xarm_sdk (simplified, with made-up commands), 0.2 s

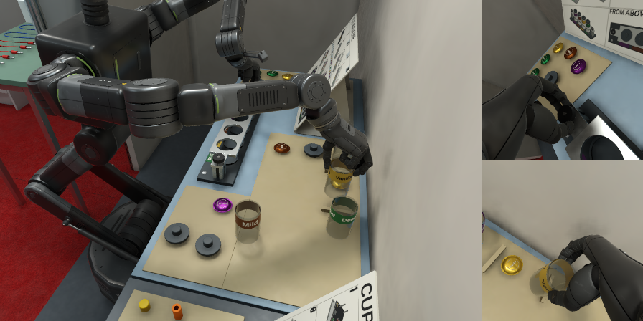R 711 -159 125, 0 0 -100, 100 1 0, 48, tips 14 14 124, 23 77 125, 6 77 125, -10 43 55, -22 42 50. L 395 240 76, 0 0 -100, -25 -97 0, 23, tips 15 -28 124, 24 -66 126, 6 -65 125, -10 -40 65, -21 -39 59. Base. Camera 630 -805 660, -19 74 -65, 97 25 0
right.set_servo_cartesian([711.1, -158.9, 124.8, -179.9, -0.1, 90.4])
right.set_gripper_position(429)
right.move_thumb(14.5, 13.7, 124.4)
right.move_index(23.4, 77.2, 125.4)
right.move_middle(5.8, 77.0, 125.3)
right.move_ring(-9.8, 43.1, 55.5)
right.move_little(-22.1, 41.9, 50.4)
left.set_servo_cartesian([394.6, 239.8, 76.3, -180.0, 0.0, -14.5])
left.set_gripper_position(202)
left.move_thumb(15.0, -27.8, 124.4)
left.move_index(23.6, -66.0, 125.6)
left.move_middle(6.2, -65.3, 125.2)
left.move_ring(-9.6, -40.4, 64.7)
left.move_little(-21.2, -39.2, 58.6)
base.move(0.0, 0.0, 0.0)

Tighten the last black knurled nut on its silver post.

right.set_servo_cartesian([711.0, -159.0, 125.0, -179.9, -0.1, 90.4])
right.set_gripper_position(297)
right.move_thumb(18.3, 59.7, 109.5)
right.move_index(21.1, 52.1, 119.1)
right.move_middle(6.2, 54.0, 117.9)
right.move_ring(-10.0, 42.5, 56.1)
right.move_little(-21.7, 42.0, 50.3)
left.set_servo_cartesian([395.0, 239.6, 76.5, -180.0, 0.1, -20.7])
left.set_gripper_position(60)
left.move_thumb(20.1, -70.4, 103.6)
left.move_index(20.6, -42.1, 116.7)
left.move_middle(5.1, -45.7, 115.5)
left.move_ring(-9.6, -40.4, 62.1)
left.move_little(-20.1, -39.0, 55.8)
base.move(0.3, -0.1, 0.0)
